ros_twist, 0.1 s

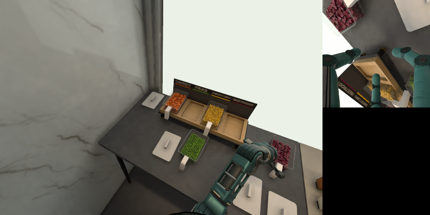R 616 -179 1013, 56 -4 -83, -36 89 -29, 72, tips 0 -44 152, 39 23 152, -38 22 152. Base. Camera 101 40 1661, 62 35 -71, 49 -87 0

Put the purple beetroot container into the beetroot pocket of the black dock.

twist: {linear: {x: -0.014, y: -0.276, z: -0.075}, angular: {x: -0.01, y: -0.09, z: -0.11}}
gripper: {position: 0.072}
thumb: {thumb_x: 0.000, thumb_y: 0.000, thumb_z: 0.000}
index: {index_x: 0.000, index_y: 0.000, index_z: 0.000}
middle: {middle_x: 0.000, middle_y: 0.000, middle_z: 0.000}
cmd_vel: {linear: {x: 0.000, y: 0.000}, angular: {z: 0.00}}
